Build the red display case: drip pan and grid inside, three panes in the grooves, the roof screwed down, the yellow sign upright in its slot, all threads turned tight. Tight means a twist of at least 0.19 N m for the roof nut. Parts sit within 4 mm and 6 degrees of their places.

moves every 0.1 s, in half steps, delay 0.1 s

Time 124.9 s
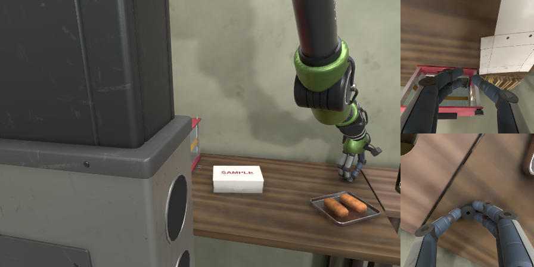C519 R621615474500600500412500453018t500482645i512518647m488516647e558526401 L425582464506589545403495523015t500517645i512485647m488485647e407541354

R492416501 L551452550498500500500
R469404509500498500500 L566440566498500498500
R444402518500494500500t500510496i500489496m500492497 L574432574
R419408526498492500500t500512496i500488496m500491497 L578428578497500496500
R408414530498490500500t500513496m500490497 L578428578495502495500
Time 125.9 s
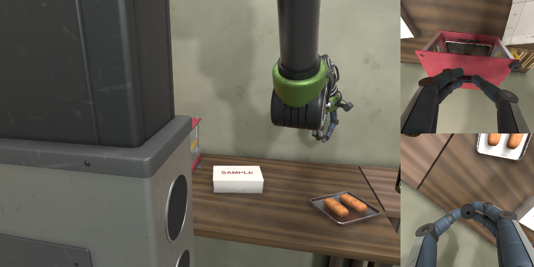C519 R595581483501600499417500445017t500482645i512517647m488516647e544534395 L452558491509591541403499524015t500517645i512485647m488485647e425544395

R389438538498490502500
R387444538498488502500
R385450538498488502500
R383454539500488502500
R383460539500488502500
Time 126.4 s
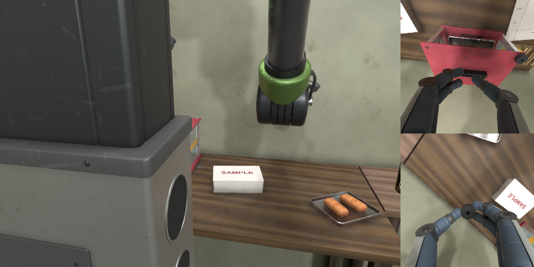C519 R568567492500600498422498437017t500482645i512517647m488516647e535532401 L455556493510591541403500524015t500517645i512485647m488485647e428543399

R388466536501490504500
R400474532499490504500
R421480524
R446486517500494502500
R471494507
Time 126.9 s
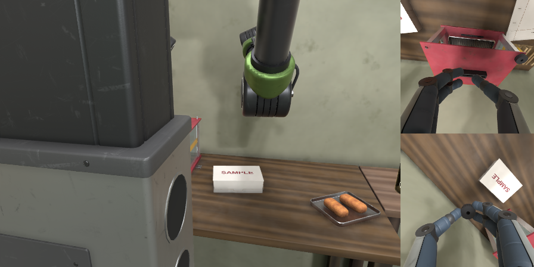C519 R548561499498600498427497432017t500482645i512517647m488516647e529530406 L455556493510591541403500524015t500517645i512485647m488485647e428543399

R488496502
hold
hold
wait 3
R502498498
hold
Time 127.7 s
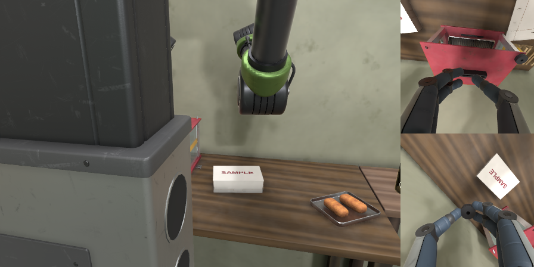C519 R544561501498600498428497431017t500482645i512517647m488516647e528529407 L455556493510591541403500524015t500517645i512485647m488485647e428543399

hold
hold
hold
B500507500
B500519500
R495498497 B500533499
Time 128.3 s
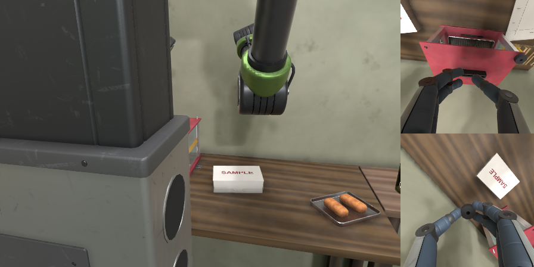C519 R543561501497600498428497431017t500482645i512517647m488516647e527529407 L454556494509591541403499524015t500517645i512485647m488485647e427543399

B501544499
B501553500
B501559500
B501561500
B501560500
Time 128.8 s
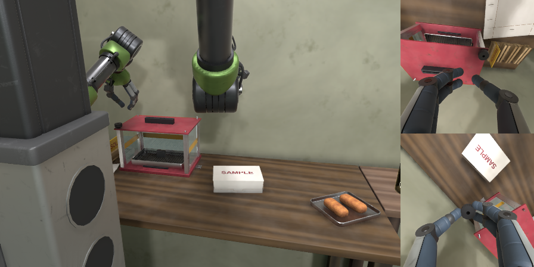C519 R517560508498600498428497431017t500482645i512517647m488516647e503529413 L427556501510591541403500524015t500517645i512485647m488485647e403543405

B500556500
B500550499
B501540500
B501529500
B500515500
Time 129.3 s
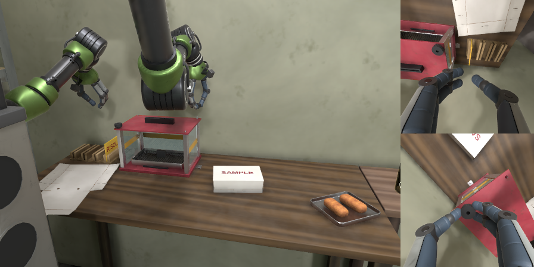C519 R490560514498600498428497431017t500482645i512517647m488516647e476529420 L401556508510591541403500524015t500517645i512485647m488485647e376543412

hold
hold
hold
R498498498
hold
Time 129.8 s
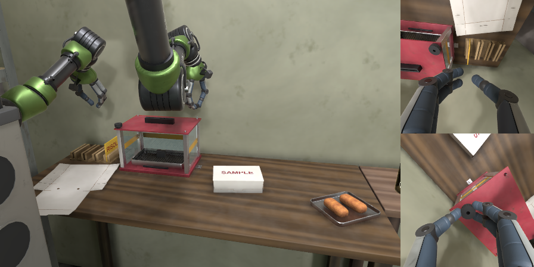C519 R490561514497600498428497431017t500482645i512517647m488516647e473529421 L401556508510591541403499524015t500517645i512485647m488485647e372543413

hold
hold
hold
hold
R503500506 L502512502
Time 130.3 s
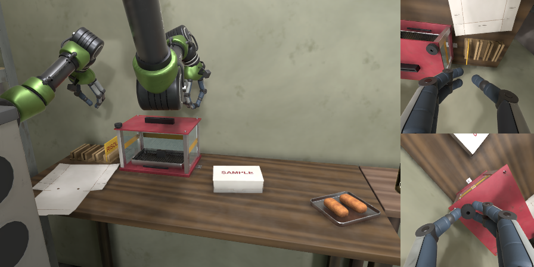C519 R489561515498600498428497431017t500482645i512517647m488516647e472529421 L400556508510591541403500524015t500517645i512485647m488485647e372543413

R505502517 L502528510
R506506535 L504556522
R510514547 L508578531500500502500
R511526549498498502500 L511600539
R511538541 L512610545
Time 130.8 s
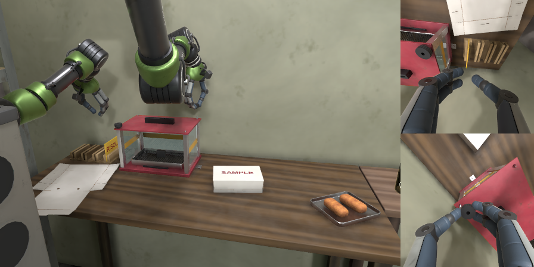C519 R491562521498600497428496431017t500482645i512517647m488516647e473526425 L401566512509591541403499524015t500517645i512485647m488485647e372543413

R506538523 L512610543500500498500
R504532509 L509600539
R500518500 L507576529
L504552522
L502528510
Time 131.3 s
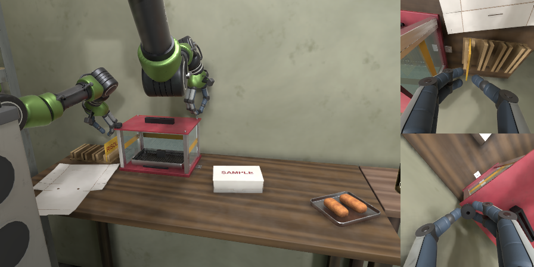C519 R492569526497600497428495430017t500482645i512517647m488516647e474523429 L403588521510591541403500524015t500517645i512485647m488485647e374542418

hold
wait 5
L498498498
hold
hold
Rt500512496i500487495m500490496
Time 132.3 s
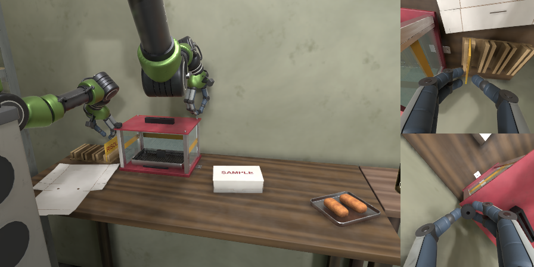C519 R492570526497600497428495430017t500482645i512517647m488516647e474523429 L403591522510591541403500524015t500517645i512485647m488485647e374541419

hold
hold
R500500498
R498504498502500498500
R498508500
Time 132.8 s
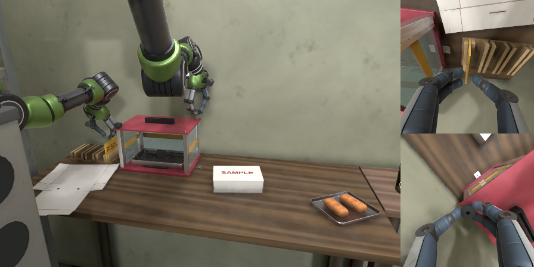C519 R492570526497600497428495430017t500482646i512517647m488516646e474523429 L403591522510591541403500524015t500517645i512485647m488485647e374541419

R498510498
R498510498
R498510498
R500510498
R500510498
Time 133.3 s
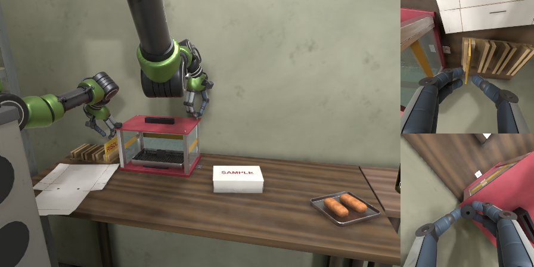C519 R491572526498600497428496430017t500482646i512517647m488516646e473523429 L403591522510591541403500524015t500517645i512485647m488485647e374541419

R500508498
hold
hold
hold
R500504498500540498500
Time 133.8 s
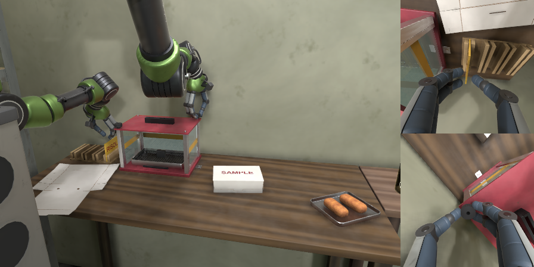C519 R491573526498600498428497430017t500482645i512517647m488516646e473523429 L403591522510591541403500524015t500517645i512485647m488485647e374541419

R500504498498578498500
R500504498497606496500
R500502498497608496500
R500496498499578496500
R500490498
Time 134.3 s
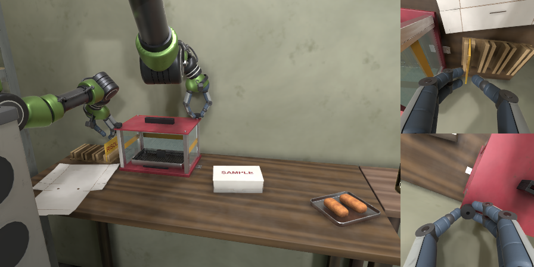C519 R491573526498600498402497483017t500482646i512517647m488515646e472516436 L403591522510591541403500524015t500517645i512485647m488485647e374541419

hold
hold
hold
R500492500500496500500
R500492500500490500500 L500498498
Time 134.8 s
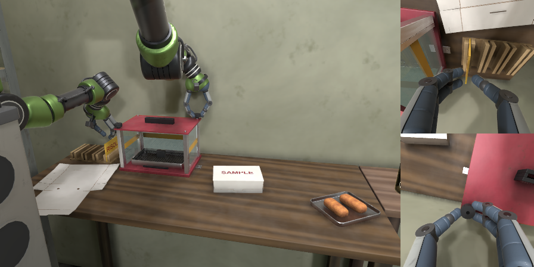C519 R491573526498600498400498492017t500482646i512517647m488515646e471514439 L403591522510591541403500524015t500517645i512485647m488485647e374541419

R500492500500480502500
R500492500500472502500
R500492498502466502500
R500492498502460502500
R500492498502456502500
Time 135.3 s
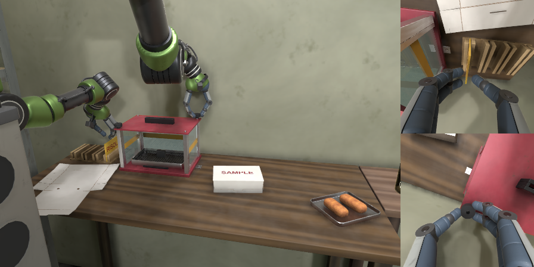C519 R491573526498600497403497475018t500482646i512517647m488516646e472516437 L403591522510591541403500524015t500517645i512485647m488485647e374541419

R500492498502454502500
R500490500502456502500
R500490500502456502500
R500490500500460502500
R500492498500464502500
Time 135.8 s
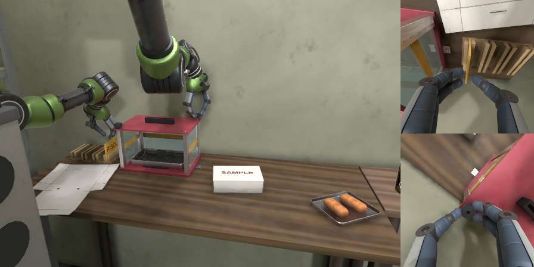C519 R491573526498600497417496444018t500482646i512517647m488516646e473521431 L403591523510591541403500524015t500517645i512485647m488485647e374541419

R500490498500472500500
R500490498502480500500
hold
hold
hold
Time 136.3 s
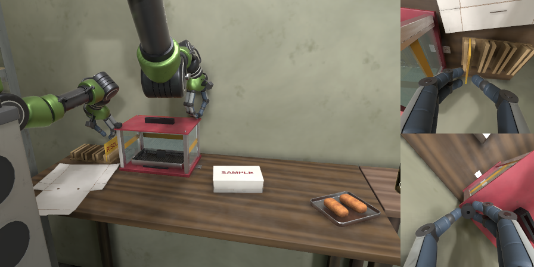C519 R491572526498600497428497431018t500482646i512517647m488516647e473523429 L403591523510591541403500524015t500517645i512485647m488485647e374541419

R500492498
R500494498
R500496498500498500500
R500500498
R500502498
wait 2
R500500498498538500500
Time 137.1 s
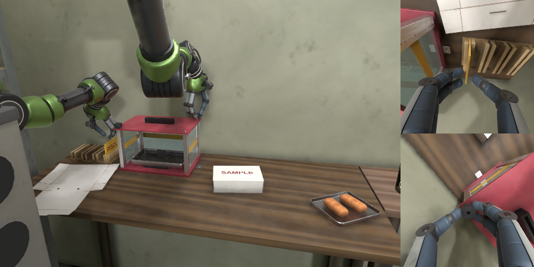C519 R491573526498600497429497430017t500482646i512517647m488516646e473523429 L403591522510591541403500524015t500517645i512485647m488485647e374541419

R500500498498578500500
R499500496498606498500
R499500496497608496500
R500496498497578496500
R500492498
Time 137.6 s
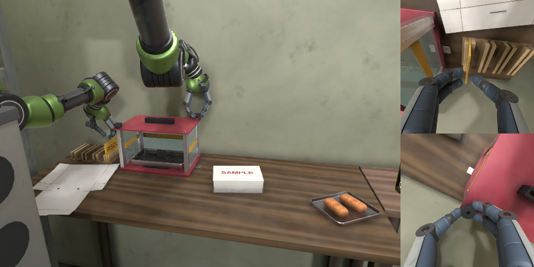C519 R492573526497600498403496475017t500482646i512517647m488516646e472517436 L403591522510591541403500524015t500517645i512485647m488485647e374541419

hold
hold
R500494498500502500500
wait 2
R500496498t500506498i500493497m500495498
R500498498500500500500t500501500i500499500m500499500
R497498496t500498500i500502500m500502500
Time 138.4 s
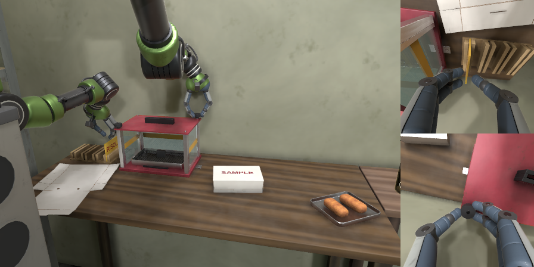C519 R492573526497600497400497492019t500482646i512518647m488516647e472513439 L403591522510591541403500524015t500517645i512485647m488485647e374541419

R493498495500498500500t500497500i500503500m500503500
R481500487504484497500t500496500i500504500m500504500
R471502475505470495500t500496500i500504500m500505500
R469502453505458495500t500498499i500503499
R473502438504456497500i500501499
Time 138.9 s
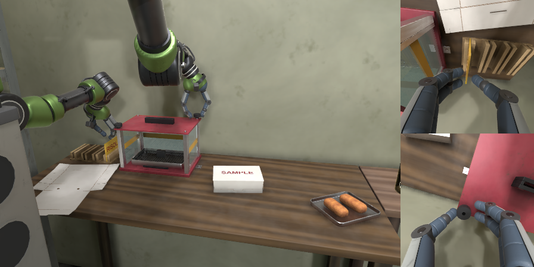C519 R489572523500600500403500478036t500469647i512522647m488521647e470520432 L403591523510591541403500524015t500517645i512485647m488485647e374541419

R475502441500454500500t500507498
R479500459500454500500t500509498
R484500491500454500500
R487502519500454500500t500502500
R491502540500454500500
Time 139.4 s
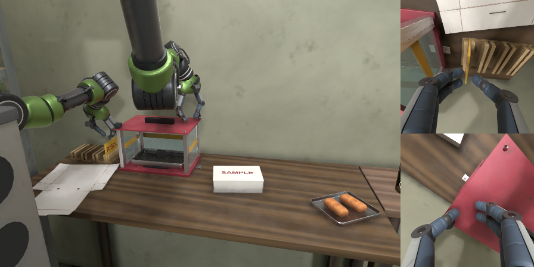C519 R484573516500600500414500448028t500477645i512523647m488522647e469529421 L403591522510591541403500524015t500517645i512485647m488485647e374541419

R493500552500456500500t500498501
R500500555500464500500t500492502
R508502547500474500500t500488503
R520504523500486502500t500489503
R530500495t500496501
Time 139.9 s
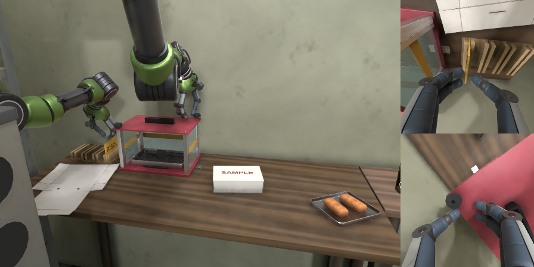C519 R484573527500600500432500426030t500475646i512523647m488522647e470524428 L403591523510591541403500524015t500517645i512485647m488485647e374541419

R532496464t500501500
R530496442
R523498433
R512502431t500510498
R491500449498500500500t500514497
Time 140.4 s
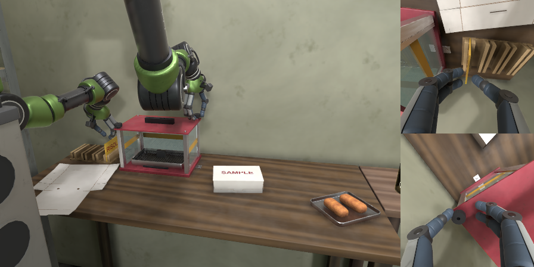C519 R491573519500600501433500426039t500467647i512523647m488522647e472529421 L403591523510591541403500524015t500517645i512485647m488485647e374541419

R479500473t500512497
R469498510t500503499
R465500535t500498501
R469500556
R477500563t500494502
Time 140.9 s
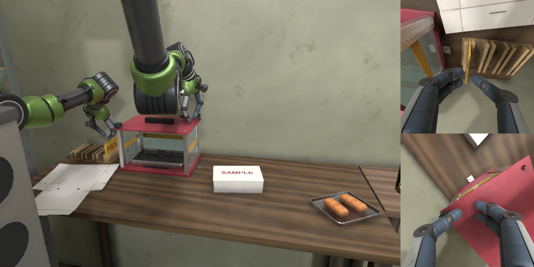C519 R485573518500600500433500426020t500486643i512523647m488522647e470530420 L403591522510591541403500524015t500517645i512485647m488485647e374541419

R494500560t500489503
R512502543t500487503
R526500512t500490502
R531498482t500498500
R532496454t500502500
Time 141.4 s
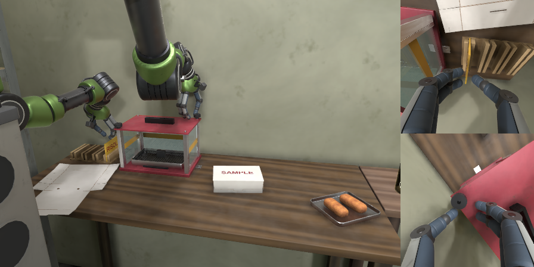C519 R487573526500600500433500426033t500473646i512523647m488522647e471525427 L403591523510591541403500524015t500517645i512485647m488485647e374541419

R527498436
R518500432t500507499
R501500437t500512498
R483500460t500513497
R474498490
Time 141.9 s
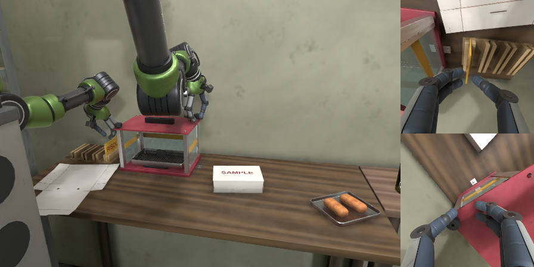C519 R490573515500600500433500426030t500475646i512523647m488522647e472532417 L403591522510591541403500524015t500517645i512485647m488485647e374541419

R468500524t500501500
R468500548t500498501
R474500559t500497501
R483498564t500491502
R503502552t500487503
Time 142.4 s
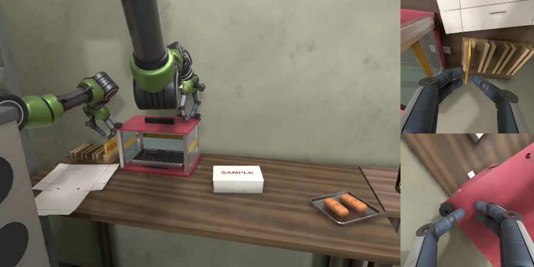C519 R483573521500600500433500426019t500486643i512523647m488522647e470529422 L403590522510591541403500524015t500517645i512485647m488485647e374541419

R519502529t500487503
R530500497t500495501
R533496466t500501500
R529496444
R523498433
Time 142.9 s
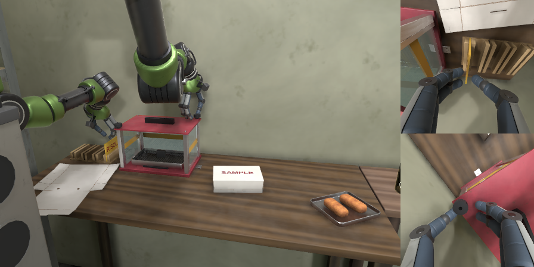C519 R488573525500600500433500426035t500470646i512523647m488522647e472526426 L403591523510591541403500524015t500517645i512485647m488485647e374541419

R511502433t500510498
R493500446t500513498
R477498476t500512498
R470498505t500503499
R468500536t500499500
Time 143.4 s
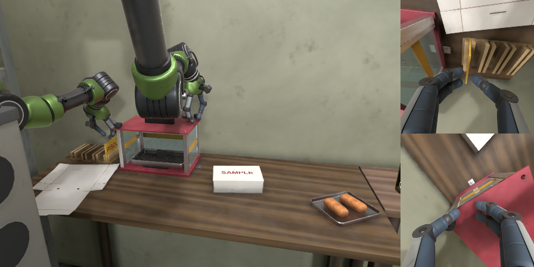C519 R488573514500600500433500426026t500479645i512523647m488522647e472532416 L403590522510591541403500524015t500517645i512485647m488485647e374541419

R469500556t500497501
R479498563t500495502
R491500563t500488503
R511502541t500486503
R525502514t500489502
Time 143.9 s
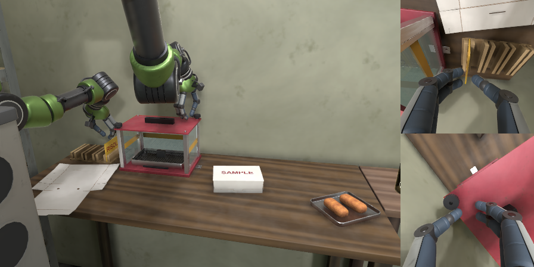C519 R483573526500600500433500426027t500479645i512523647m488522647e470526425 L403591522510591541403500524015t500517645i512485647m488485647e374541419

R533498480t500498500
R531496458t500502500
R521496460t500504500
R512500474
Rt500511498
